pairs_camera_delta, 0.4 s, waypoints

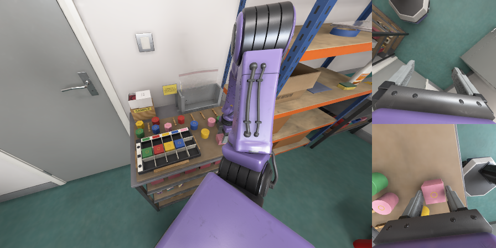R 206 72 704, 0 69 73, 18 72 -67, 56. L -548 301 100, 0 69 73, -64 56 -53, 94. Base. Head -50 47. Camera 1379, 0 -69 -73

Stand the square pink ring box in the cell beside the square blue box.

R: position x=+0 y=-6 z=-5 grip=-11 | L: position x=+0 y=+0 z=+0 | base forward=+0 left=+0 turn_left=+0.0
